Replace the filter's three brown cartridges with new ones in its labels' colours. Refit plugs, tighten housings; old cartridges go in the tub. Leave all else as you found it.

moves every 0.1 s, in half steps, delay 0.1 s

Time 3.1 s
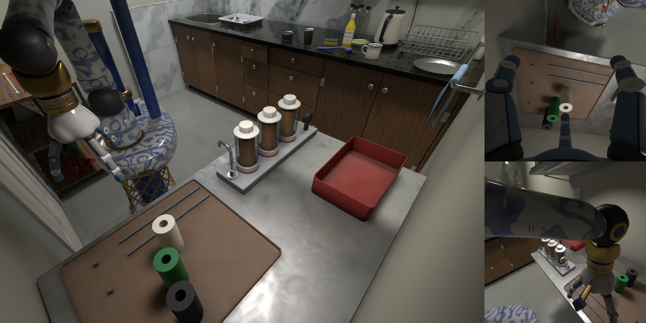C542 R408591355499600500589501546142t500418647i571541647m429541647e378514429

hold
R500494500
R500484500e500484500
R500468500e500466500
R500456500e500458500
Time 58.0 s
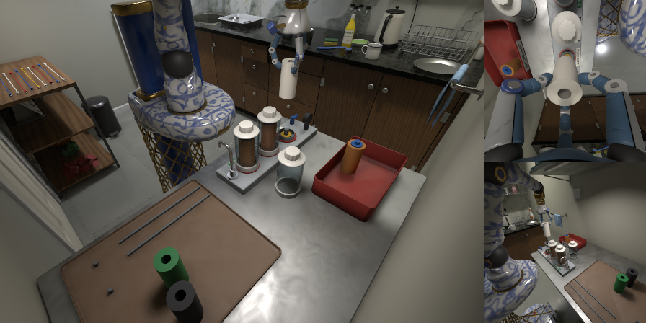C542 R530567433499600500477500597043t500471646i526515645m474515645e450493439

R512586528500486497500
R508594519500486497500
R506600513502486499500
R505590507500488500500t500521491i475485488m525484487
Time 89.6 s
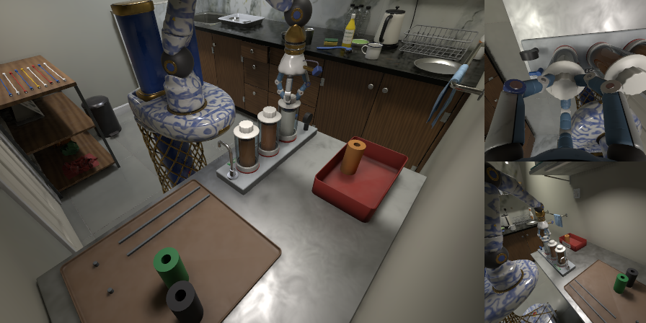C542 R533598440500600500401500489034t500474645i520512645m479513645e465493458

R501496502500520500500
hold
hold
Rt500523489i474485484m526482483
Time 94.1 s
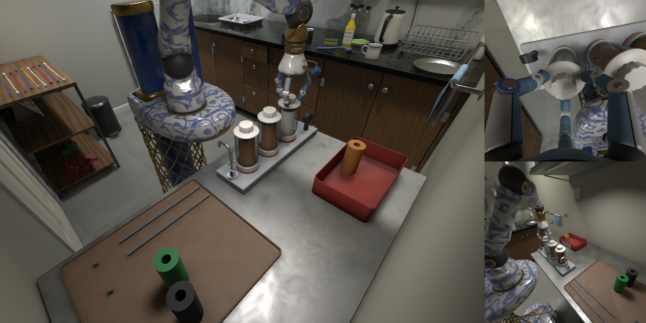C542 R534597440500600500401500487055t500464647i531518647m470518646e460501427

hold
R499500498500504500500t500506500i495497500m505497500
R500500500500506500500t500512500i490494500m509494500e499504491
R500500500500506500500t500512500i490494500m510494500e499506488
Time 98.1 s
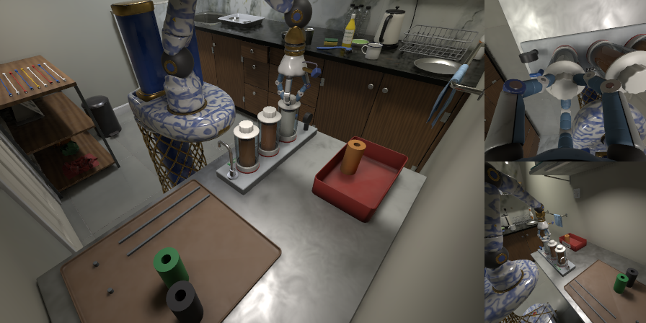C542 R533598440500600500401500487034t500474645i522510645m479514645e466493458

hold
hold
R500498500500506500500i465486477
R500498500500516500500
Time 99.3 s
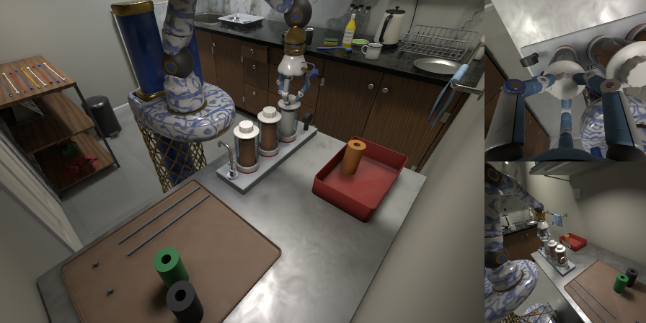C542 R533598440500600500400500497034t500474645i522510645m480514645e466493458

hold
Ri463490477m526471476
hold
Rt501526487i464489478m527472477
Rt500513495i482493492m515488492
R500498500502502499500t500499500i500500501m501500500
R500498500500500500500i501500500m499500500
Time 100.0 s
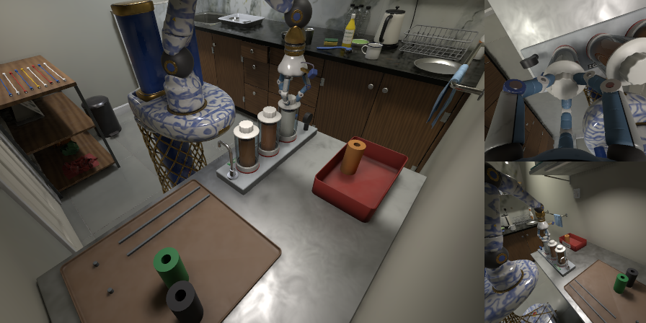C542 R533598441500600500400500500034t500474645i523510645m480515645e466493458

R500498497500498500500t500498500i500501500m498500500
R502500499500496500500t500499500i501501500m498500500
R500498500500496500500t500497500i502502500m498500500
R500482500500504500500t500494500i507506500m493502500
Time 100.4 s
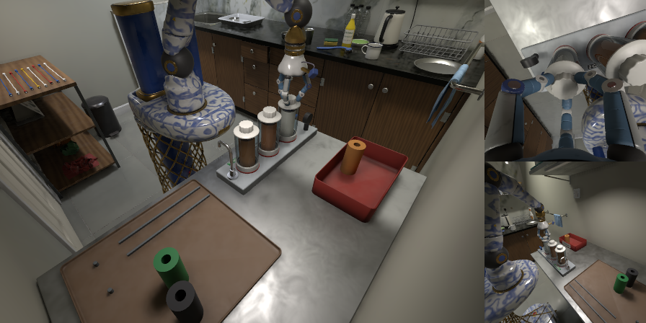C542 R533598440500600500400500498039t500472646i524511646m478517646e466493458

R499456498500516500500t500494501m492502501
R490438492500518500500i505505501m493501501
R479434480500516500500t500498501
R464448462500516500500
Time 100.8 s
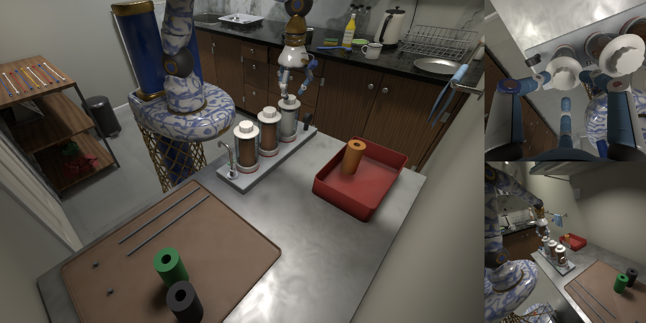C542 R533590440500600500400500506053t500465646i530516646m471518646e462491460

R448470443501516502500t500499500i500501500
R440494435501516502500
R436514430500516500500
R448528443500514500500
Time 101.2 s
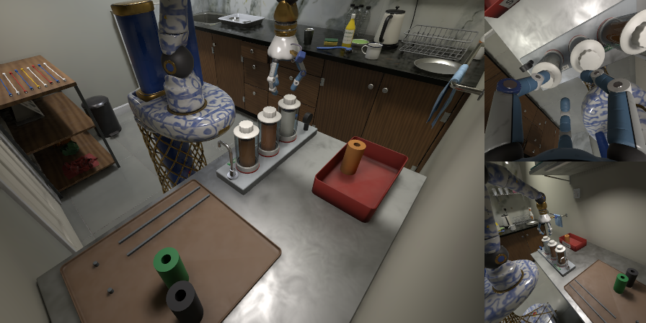C542 R524582430500600500401500516055t500464647i531517647m469518646e453489460

R470536467498510501500
R488532486498506501500
hold
R499502498
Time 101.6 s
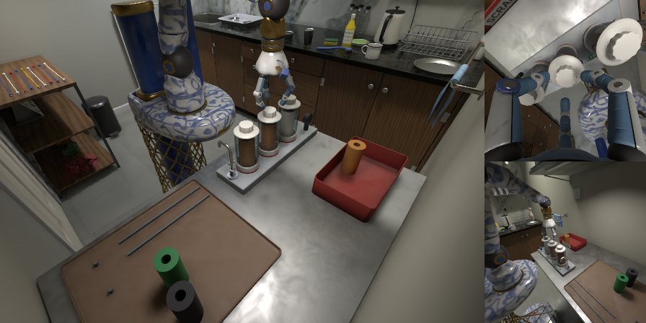C542 R515589420500600500403500526056t500464647i531518647m469518646e452489458

hold
hold
R500506500500508500500
R500514500500514500500
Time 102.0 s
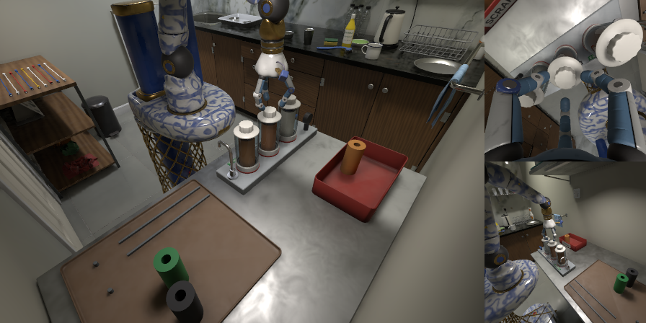C542 R515590420500600500403500526056t500464647i531518647m469518646e453489458

R500524500500512500500
R500530500500508500500
R500528500
R500522500
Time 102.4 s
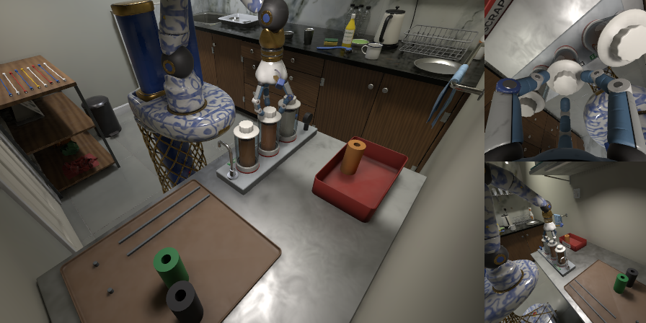C542 R515595420500600500406500534056t500464647i531518647m469518646e455490457

R500512500
hold
hold
hold
Rt500505500i495497500m505497500
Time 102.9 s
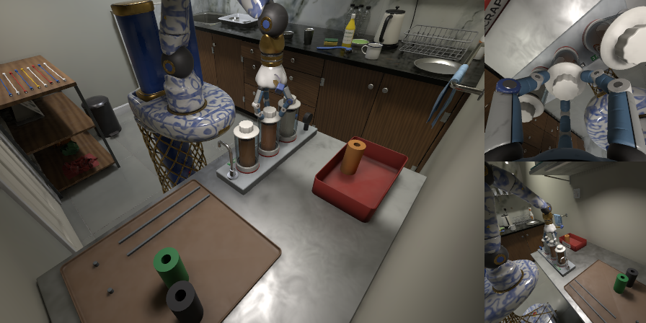C542 R515598420500600500406500535056t500464647i531518647m469518646e456490456

Rt500511500i490495500m510495500
Rt500512500i490494500m510494500
Rt500502499i497498499m503498499
R500500500t500508496i488493494m514492493
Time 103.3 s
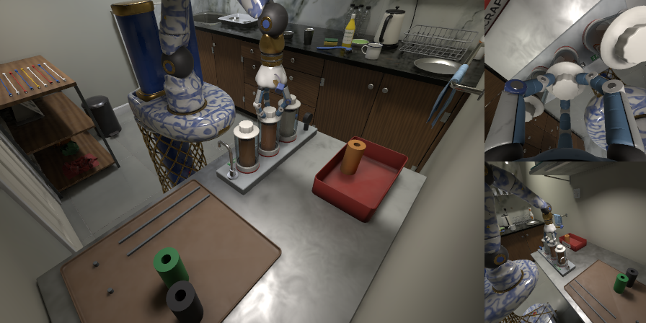C542 R515598420500600500406500535040t500473647i524514647m474515647e456490456

Rt500518490i476486485m527484484
Rt500519490i475486484m528484483
Rt500520490i472485483m531483481
R499498498500492500500t500522489i470483480m534481478
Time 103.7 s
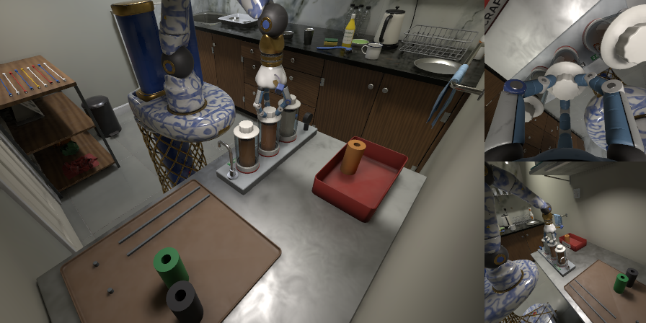C542 R515598420500600500406500535035t500476644i521512645m476513646e456490456

R499498498500480500500t500523488i468482478m535481476
R502500499500468500500i469482478
R502500499500456500500
R499498498500462500500
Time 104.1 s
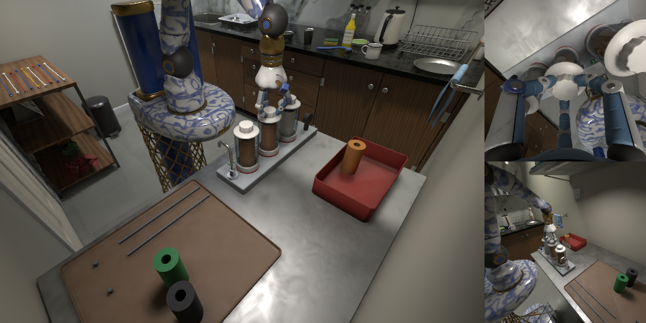C542 R515598420500600500402500521034t500476644i521512644m476513645e457490456

R499498498500482500500
hold
hold
R500498500498478501500
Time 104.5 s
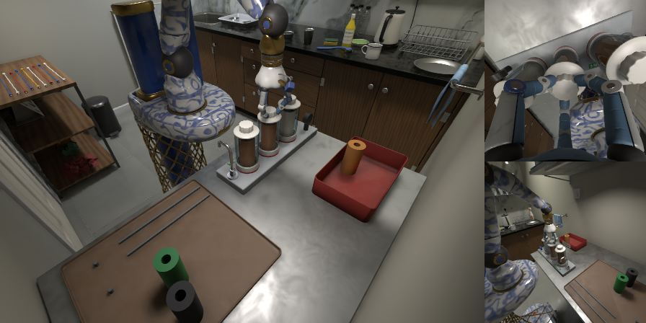C542 R515598420500600501400500504034t500476644i521512644m476513645e457490456

R500498500497452500500
R501498502499428498500
R501496502500408500500m536483477
R501496502500398500500
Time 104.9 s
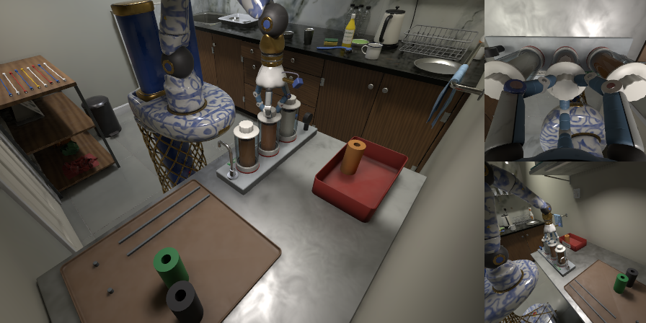C542 R515598420500600500408500462034t500476644i521512644m476513645e456490456

R501496502499396498500
R500496500499396498500
R500496500500396500500
R500496500500394500500
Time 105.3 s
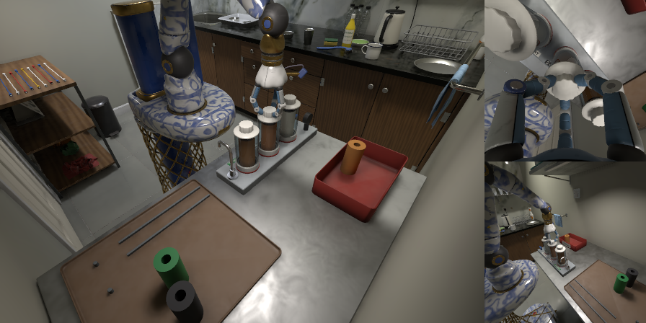C542 R515598421500600500453500412034t500476644i521512644m476513645e456490455

R498496501499396498500
R498496501499396498500
R500496500499396498500
R500496500499396498500
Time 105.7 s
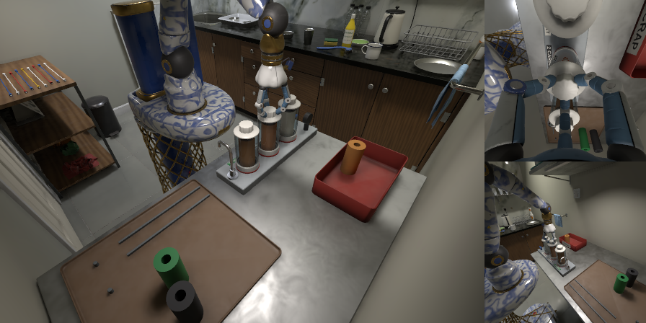C542 R515598421500600500540500409034t500476644i521512644m476513645e455490455

R498496501499396498500
R500496500500396500500
R499496498500396500500
R499496498499396498500
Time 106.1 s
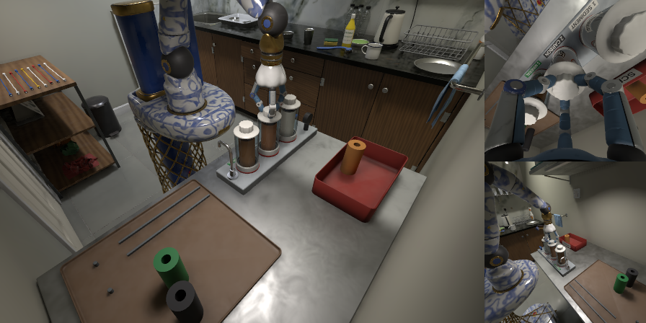C542 R514598421500600500593500464034t500476644i521512644m476513645e454490454

R499496498499394498500
R499496498500394500500
R499498498500396500500
R499498498499396498500
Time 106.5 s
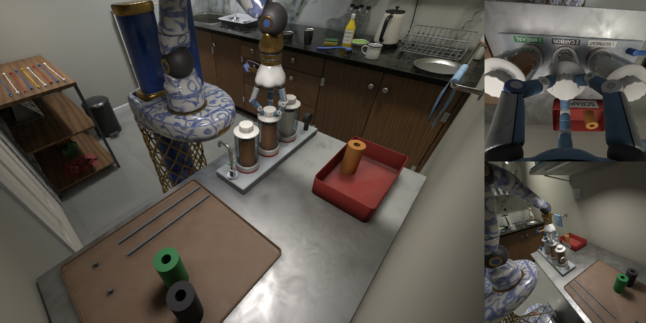C542 R514598421500600500590500543034t500476644i521512645m477513645e454490454

R499496498499396498500
R499496498500396500500
R500498497500396500500
R502498499500396500500
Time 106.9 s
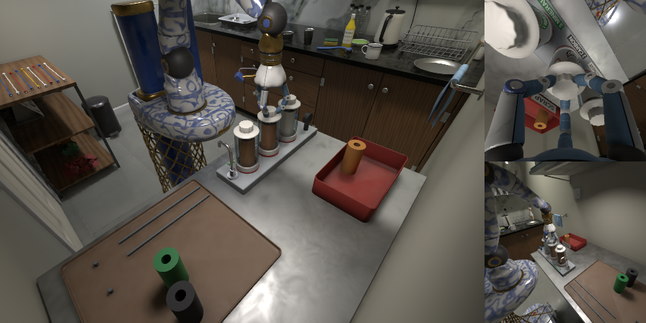C542 R514598421500600500542500591034t500476644i521512645m477513645e453490453

R500496500500396500500
R502496499500396500500e493500490
R502498499499396498500
R500498500499396498500
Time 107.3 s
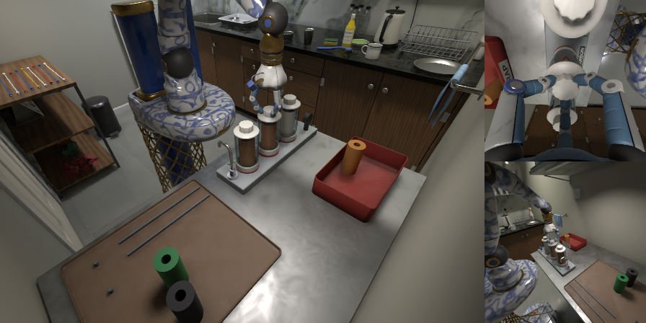C542 R514597420500600500455500590034t500476644i521512645m477513645e453490451

R500498500500402500500e494502485
R500500500501426502500e484506460
R499500498501454502500e473510443
R497500500500464500500e469514438
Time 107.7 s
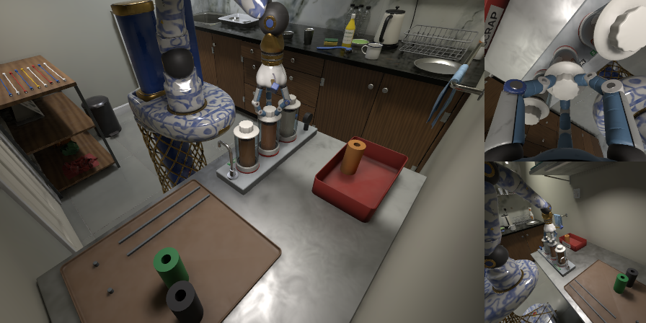C542 R515597420500600500411500545034t500476644i521512644m477513645e451491447

R497500500500466500500e470518436
R497500500500468500500i468483478m536484477e472522432
R497500500501470502500e474528431
R497500500501478502500e483524451
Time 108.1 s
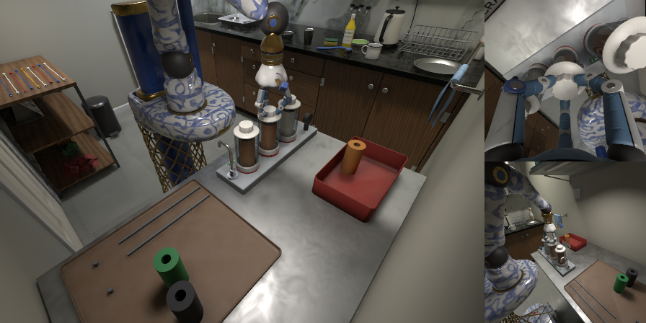C542 R515597420500600500402500521034t500476644i521512644m477513645e444495433

hold
R497500500
R497500500500500500500
hold
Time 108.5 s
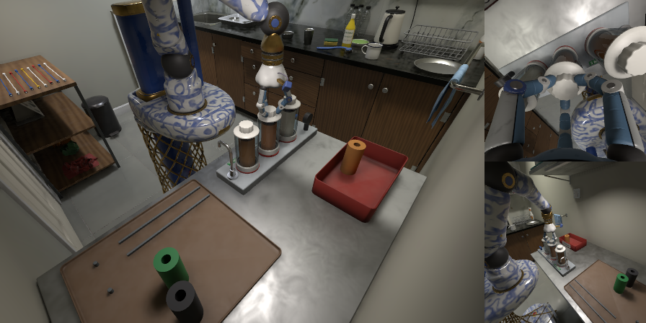C542 R515597420500600500401500514034t500476644i521512644m477513645e442498426

Rt500521490i470485481m533484480
R497498500t500510496i485493493m516493493e500502493
Rt500499500i500500501m500500501e496506488
R497498500501506502500i501500500m499501500
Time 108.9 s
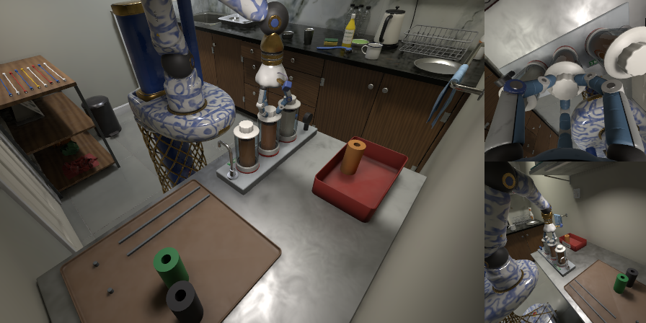C542 R515597420500600500401500514035t500475644i522512645m476513646e442498426

R497498500501512502500t500499500i501501500m499501500e499504491
R498500501500526500500t500499499i501501499m499501499e496506488
R498500501500544500500t500497500i503502500m498502500e499502496
R498502501498568501500t500493501i506504501m496503500
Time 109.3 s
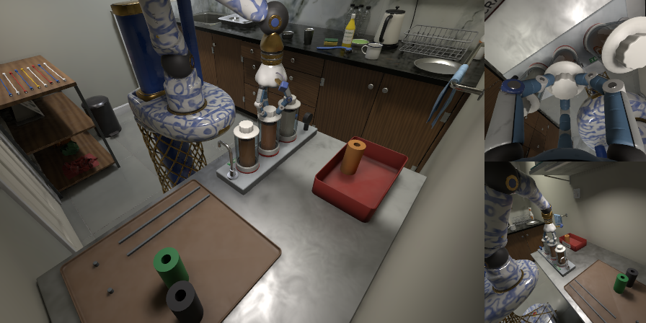C542 R515597420500600500404500528040t500472644i523512645m474515646e441499424

R500502503498592501500t500492502
R501500504500606500500t500495501i505504501
R500500500500608500500t500498501m498501501
R500500500500608500500
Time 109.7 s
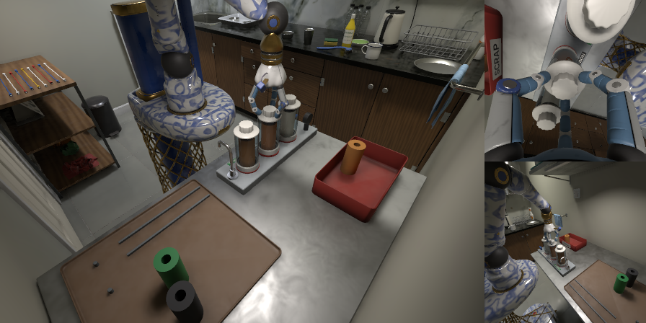C542 R515597421500600500446500584052t500465646i529516646m470517646e444495431

R500498500500608500500
R500498500500608500500
R500500500500608500500
R500500500500606500500t500499500
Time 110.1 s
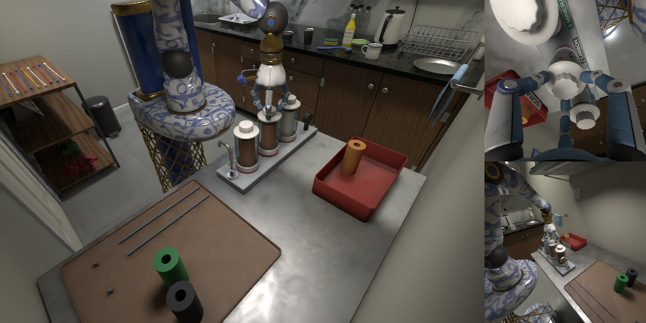C542 R514597421500600500525500597054t500465646i530517646m469518647e447492440

R500498500500606500500
R500498500500608500500
R500500500500606500500
R500500500500606500500
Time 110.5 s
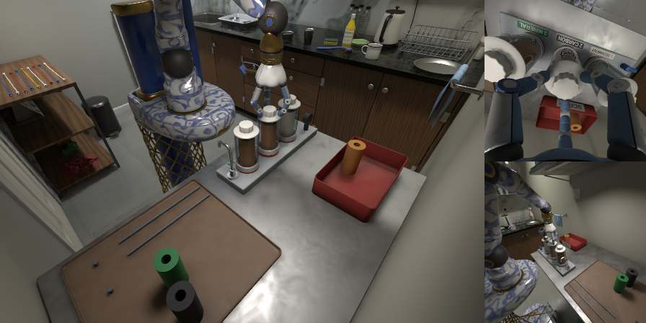C542 R514597421500600500588500547055t500464646i530517646m469518647e449491445

R500500500500606500500
R500500500500608500500
R500500500500608500500
R500498500502608499500
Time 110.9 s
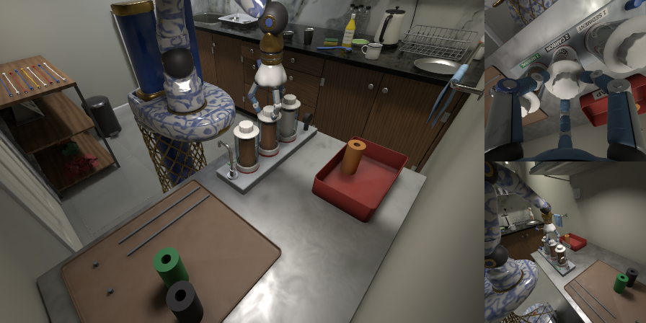C542 R514597421500600500597500477055t500464646i530517646m469518647e451490448

R500498500502608499500
R500500500500606500500
R500500500500608500500
R500500500500608500500
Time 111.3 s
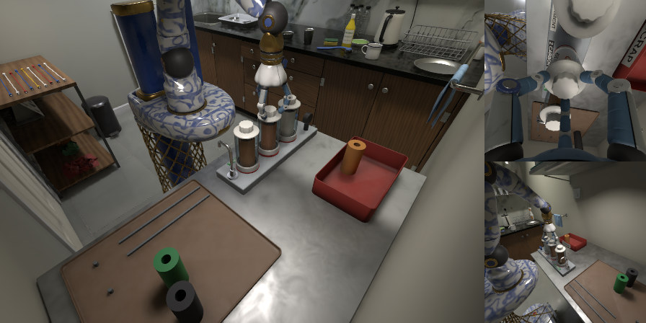C542 R514597421500600500540500408055t500464646i530517646m469518647e452490449

R500500500500608500500
R500500500500608500500
R500498500500608500500
R500498500500608500500
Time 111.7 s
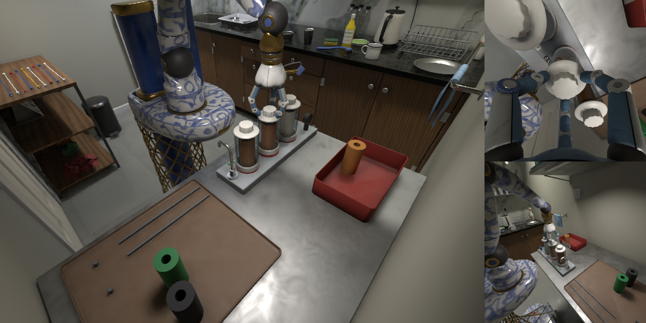C542 R514597421500600500469500405055t500464646i530517646m469518647e453490451

R500500500500606500500
R500500500500606500500
R500500500500608500500
R500498500502610499500
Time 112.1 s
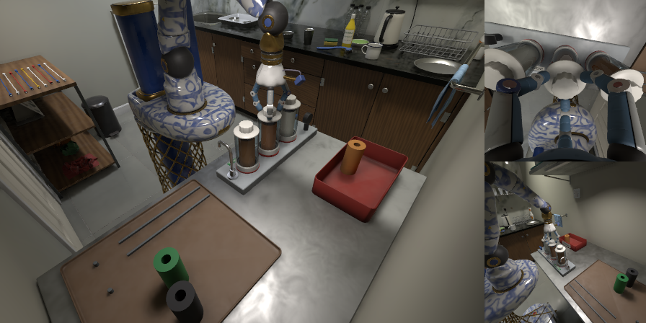C542 R514597421500600500405499467055t500464646i530517646m469518647e453490452

R500498500502606499500
R500500500500574500500
R500500500498532501500
R500500500
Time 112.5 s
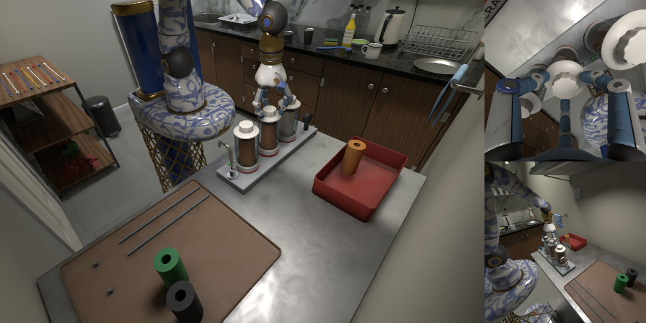C542 R515597421500600500405500531055t500464646i530517646m469518647e454490453

hold
Rt500501500m502499500
R500500500500498500500t500506500i495497501m506496500
R500500500500494500500t500512500i491494501m511494500
R500500500500480500500t500512500i490494500m510494500
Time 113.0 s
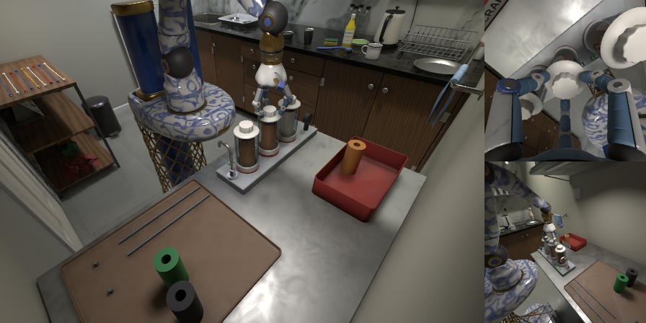C542 R515597421500600500405500531052t500466646i530517646m471517647e454490453

R500498500500460500500t500505499i493496498m507496498
R499498498500436500500t500513494i482490491m519489490
R499500498500412500500t500521489i474484483m529485482e493502490
R500498500500400500500t500523488i472483482m531484480
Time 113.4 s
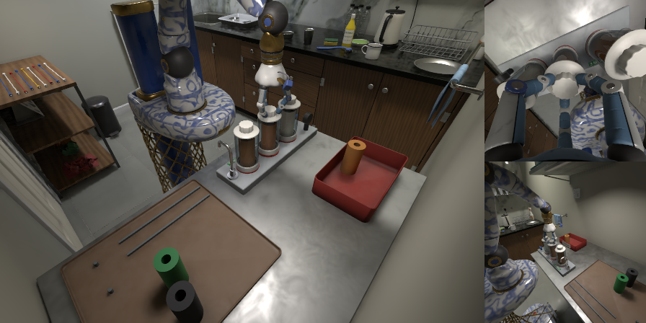C542 R514597421500600500400500502037t500474646i522513646m477512647e454490453

R500498500500398500500t500525487i470482480m534483478
R500496500500398500500t500528485i467480477m537481475
R499496498500398500500t500528484i466479475m537480473
R499496498499396498500
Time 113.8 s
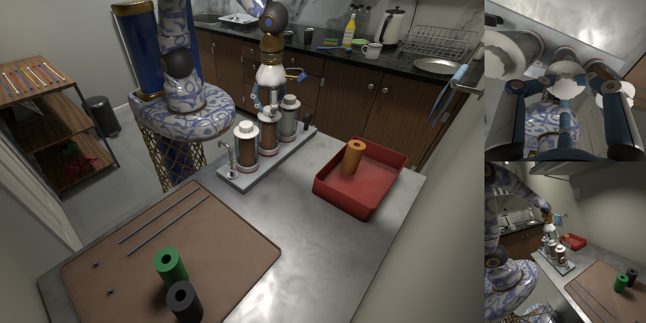C542 R515597421500600500427500432034t500475645i521513646m478512646e453490451

R499496498499398498500m537481473
R499496498500398500500
R499496498500398500500
R499496498500400500500
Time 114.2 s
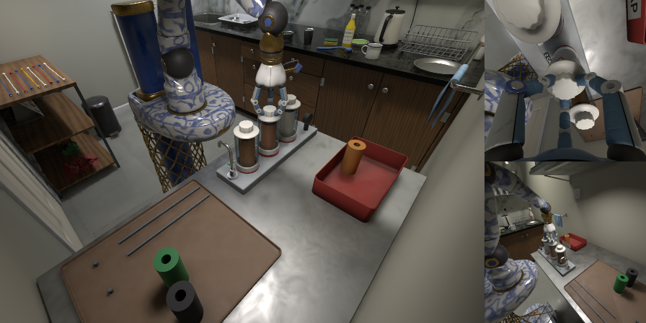C542 R515597421500600500497500400034t500475645i522513646m478512646e452490450

R499496498500398500500
R499496498500398500500e493500490
R499496498499398498500
R499498498500398500500
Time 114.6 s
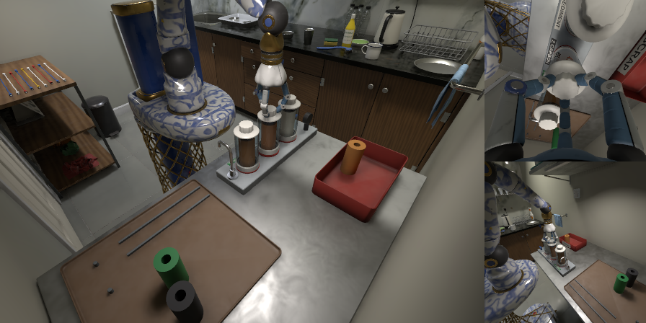C542 R514597421500600500568500427034t500475645i522513646m478512646e451490449

R500498500500396500500
R500496500500396500500
R499496498500398500500
R499498498500398500500
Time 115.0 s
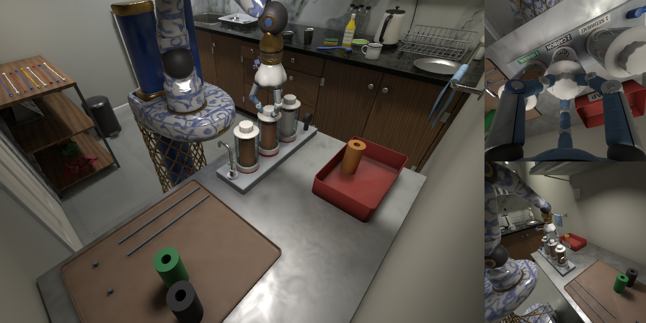C542 R514597421500600500600500497034t500475645i522513646m478512646e450491448

R500498500500398500500e492502486
R500496500500398500500
R500498500500398500500
R500498500499396498500
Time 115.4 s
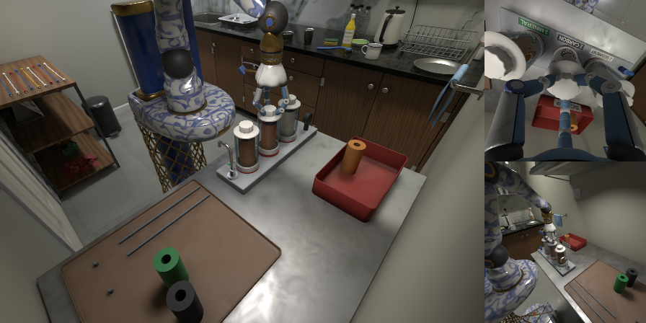C542 R514597421500600501574500568034t500476645i522513646m478512646e449491445

R500498500500396500500
R498498501498398501500e488506476
R498498501500398500500
R497498500500396500500
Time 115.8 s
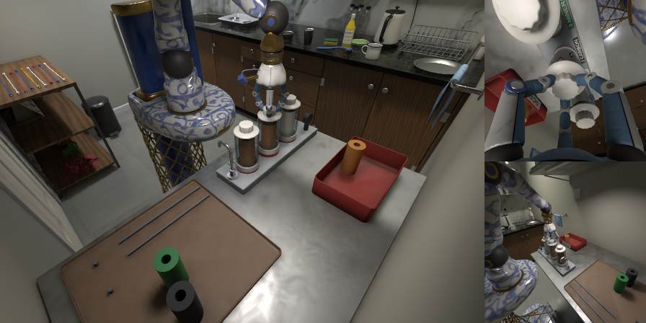C542 R515597421500600500504500600034t500476645i522513646m478512646e447492441

R497498500500398500500
R497498500500400500500
R497498500500398500500
R496498501500396500500e477526438
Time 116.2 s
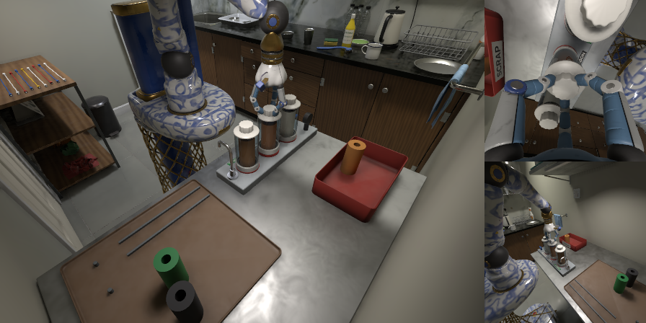C542 R515597421500600500432500574034t500475645i521513646m478512646e444494434

R496500501501398502500e467552401
R496498498500430500500e474552413
R496498498500472500500
Ri467480476m538482473
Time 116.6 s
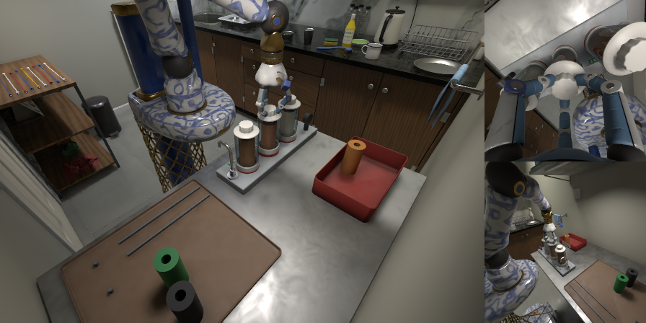C542 R515596421500600500401500513034t500475645i521512645m478511646e439503417

hold
Rt500526487i469481480m535483477
R497498500t500512495i485491493m517492492
R497496500t500499500i499500500m500499500e495508489
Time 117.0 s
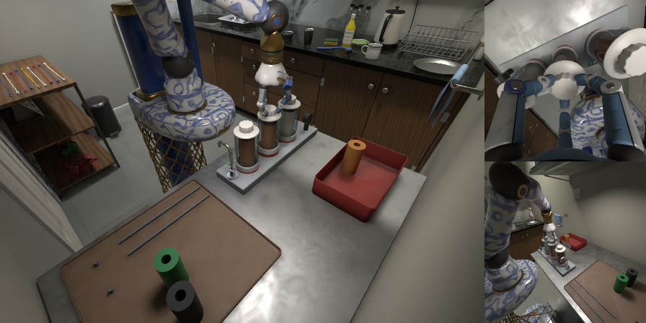C542 R515596421500600500401500510034t500475645i522512646m478512646e439504416

R497496500500506500500i501501500m499500500e494512485
R497498500500512500500t500499500m499501500e496508491
R497500500500526500500t500499499i501501499m499501499
R500502500500544500500t500498500i503502500m498502500
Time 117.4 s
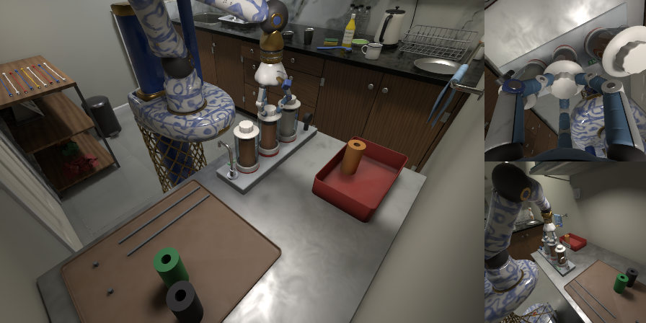C542 R515596421500600500401500515039t500472646i523512646m475512647e438505414

R500502500500568500500t500493500i507505500m493505499
R500500500500592500500t500491501i507504501m494505500
R500498500500606500500t500495501m496503500e519462565
R501498502500608500500i502502501
